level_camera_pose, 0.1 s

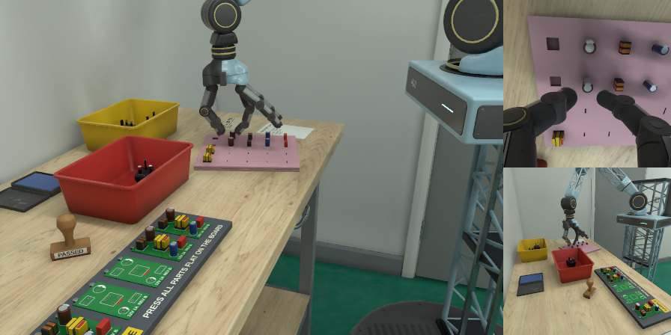R -58 365 1145, 6 100 -1, 100 -6 -5, 23, tips 0 -24 176, 30 124 157, 0 22 178, -30 124 157. Camera 431, 0 39 92, 100 0 0
R486591536506600499600494495023t500500500i500500500m500500500r500500500

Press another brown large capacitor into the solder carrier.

R486592537505600500600495496023i500501500r500500501
